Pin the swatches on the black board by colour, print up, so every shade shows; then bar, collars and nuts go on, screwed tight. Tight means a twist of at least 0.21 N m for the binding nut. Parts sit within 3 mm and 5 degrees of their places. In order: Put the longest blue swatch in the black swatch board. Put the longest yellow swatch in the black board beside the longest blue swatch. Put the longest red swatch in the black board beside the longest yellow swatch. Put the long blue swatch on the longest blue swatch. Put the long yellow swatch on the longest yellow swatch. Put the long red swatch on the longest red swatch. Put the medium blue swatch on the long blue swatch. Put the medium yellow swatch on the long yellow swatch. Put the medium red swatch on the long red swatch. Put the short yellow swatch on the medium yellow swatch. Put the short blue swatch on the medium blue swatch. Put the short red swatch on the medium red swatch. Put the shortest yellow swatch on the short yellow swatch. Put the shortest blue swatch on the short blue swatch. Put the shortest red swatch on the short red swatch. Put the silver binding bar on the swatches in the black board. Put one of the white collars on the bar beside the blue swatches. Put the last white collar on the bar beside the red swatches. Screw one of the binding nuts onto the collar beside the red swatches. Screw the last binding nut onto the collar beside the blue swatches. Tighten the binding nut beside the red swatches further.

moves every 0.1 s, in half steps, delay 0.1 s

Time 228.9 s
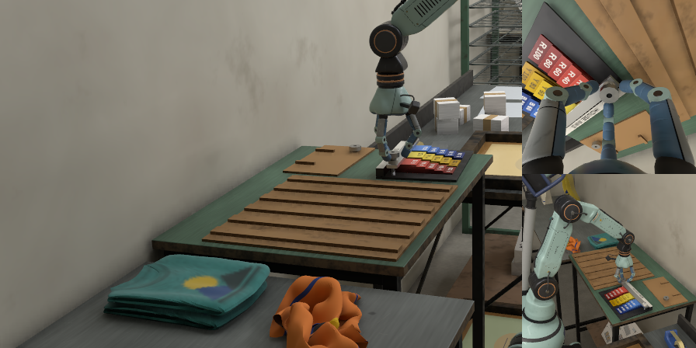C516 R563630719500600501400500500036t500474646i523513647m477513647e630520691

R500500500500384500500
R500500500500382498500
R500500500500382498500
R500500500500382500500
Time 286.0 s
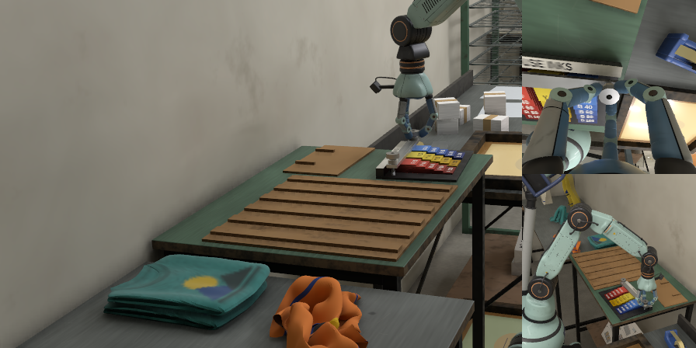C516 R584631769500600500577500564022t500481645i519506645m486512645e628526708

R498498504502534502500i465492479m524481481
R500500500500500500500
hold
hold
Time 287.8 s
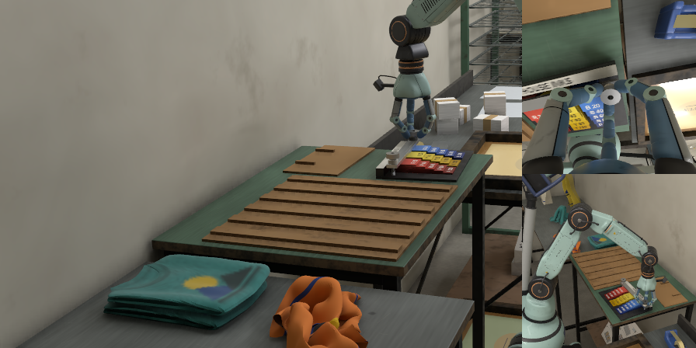C516 R584631768500600500592500538021t500482644i519506645m484509645e628526708

R504500500500522500500t501521488m526479480
R504500498500526500500t501521487i463497477
R504500498500528500500t501521488i462498477m526478479
R504502498500530498500
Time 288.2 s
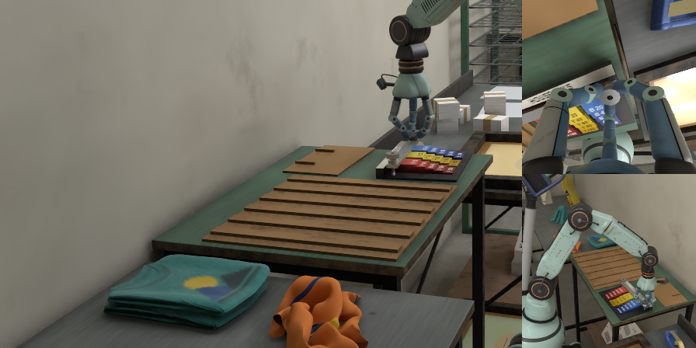C516 R584631769500600500597500523021t500483644i519505645m484511645e628526708

R504500498500530498500t501521488i462500477m524475479
R504500498500530500500t501520488i461501477
R504502498500530500500t501520489m523473479
R504500498500530500500t502520489i461502477
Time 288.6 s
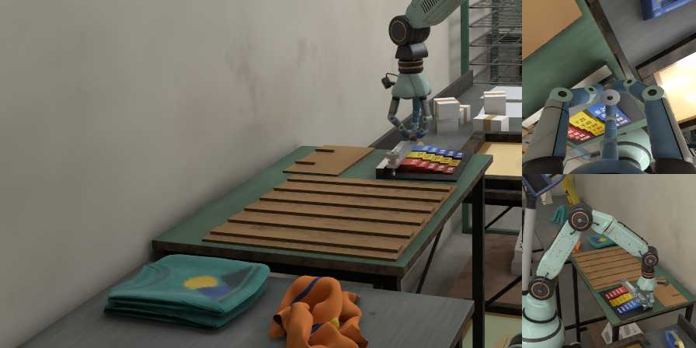C516 R584631769500600500600500503021t500483644i519504644m485512645e628526708

R500500500500498500500t502520489i461503477m523472479
Rt502520489i460504477
R502500498t502520489m523471478
Rt502520489
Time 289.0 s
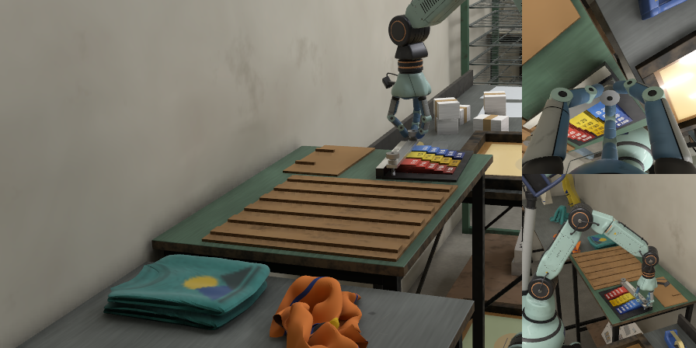C516 R584631769500600500600500502021t500483644i517506645m483512646e628526708

Rt502520489
Rt502520488
R500500500500500500500t502520488m524471477
Rt502520488
Rt502520489
Rt502520489i463502478
R500500500500500500500t502520489
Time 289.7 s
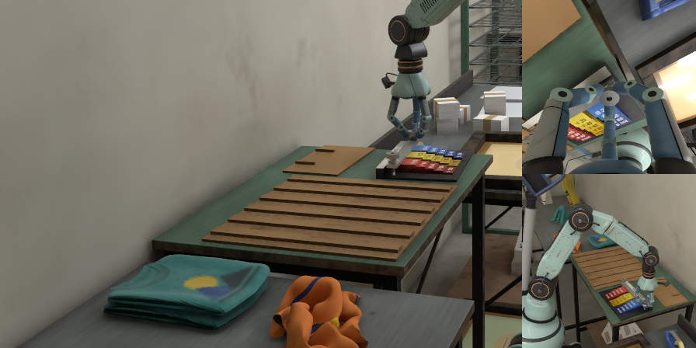C516 R583631769501600500600499504021t500483644i516507644m482512646e628526708

Rt502520489m525470477
Rt502520489m525470476
Rt502520489
Rt501517491i468497480m527476479
Rt501507497i486498494m511490494
Rt500499500i500501500m499500500
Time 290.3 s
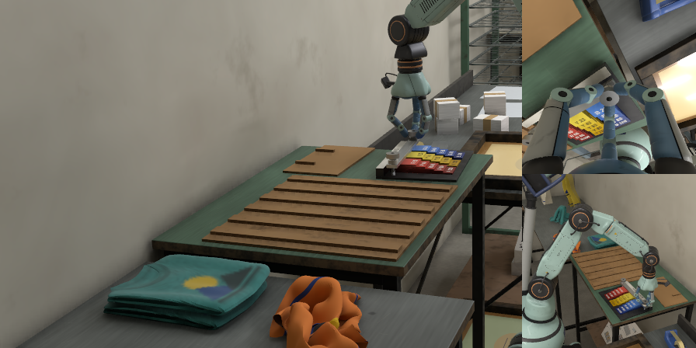C516 R583631770501600500600499505021t500483644i516507644m482512646e627526708

Rt500497500i502502500m497501500
Rt500496500i503504500m496501500
Rt500493501i505506501m495501500
Rt500493501i506507501
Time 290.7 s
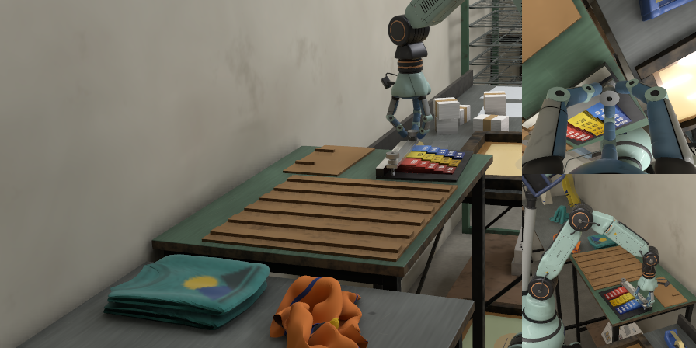C516 R584631769501600500600499504029t500479644i520509645m478513646e627526708

Rt500495501i504504501
Rt500497501
R500494498500502500500
R502488496500504500500t500499501
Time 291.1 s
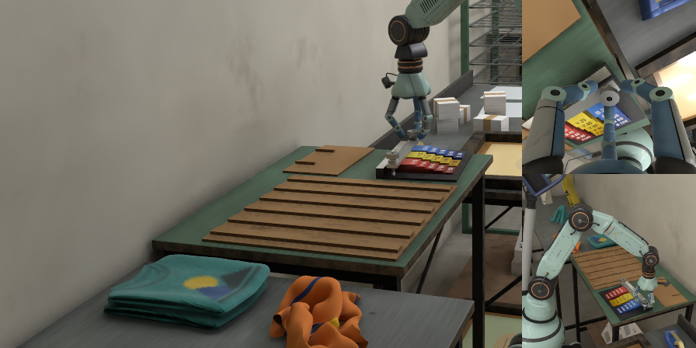C516 R584631769501600500600499503040t500472646i524514646m475514646e627526708

R502474496500504500500
R500458498
R498458498500490500500
R498468494500478500500
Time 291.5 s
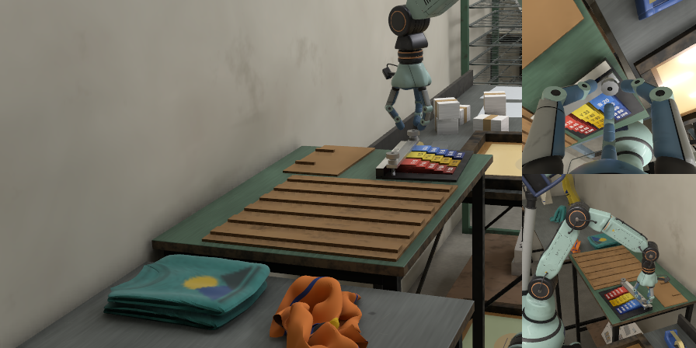C516 R584624769501600500600499502040t500472647i524514646m475514646e629525706

R493482484500452500500
R489492475500424500500
R486500467498404502500
R486500465498396502500
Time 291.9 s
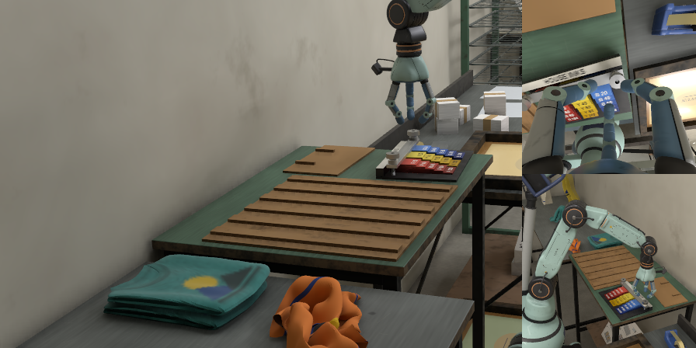C516 R582621764500600501589499545040t500472647i524514646m475514646e631523703

R486500465500394500500
R486500465500392500500i501500501
R484500463498390500500
R484498463498390500500
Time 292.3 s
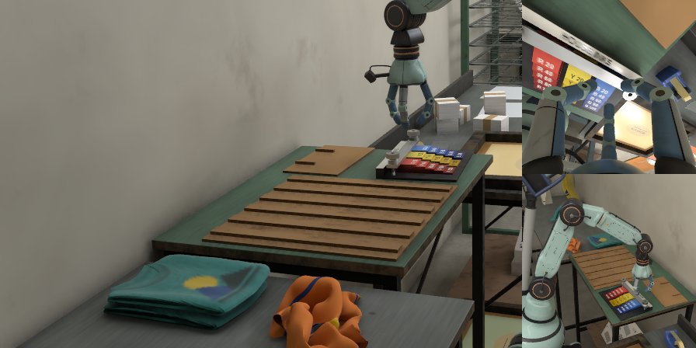C516 R579621756500600501527499596041t500472647i525514647m475514646e632521699

R486500465498394500500
R486502465498394500500
R484500465498390502500
R484498465498392502500
